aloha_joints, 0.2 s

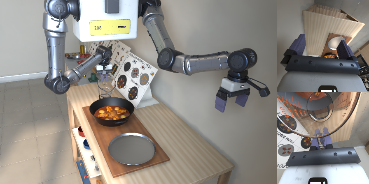R joints 0 10 -113 123 2 -111 119, -105 20 216, -11 1 -99, -10 -99 0, 10. L joints 54 -8 20 62 -23 -112 -15, 666 258 387, 0 1 -100, 0 -100 -1, 94. Torso joints 760. Base. Camera 1157 -384 786, -79 41 -45, 44 90 5
[0.950, -0.146, 0.355, 1.077, -0.406, -1.951, -0.256, 1.00, -0.007, 0.179, -1.965, 2.151, 0.027, -1.933, 2.071, 0.11, 0.760, 0.000, 0.000, 0.000]

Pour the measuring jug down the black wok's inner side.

[0.948, -0.147, 0.355, 1.078, -0.406, -1.950, -0.256, 1.00, -0.098, 0.134, -2.134, 2.006, -0.219, -1.970, 2.097, 0.00, 0.761, 0.000, 0.000, 0.000]
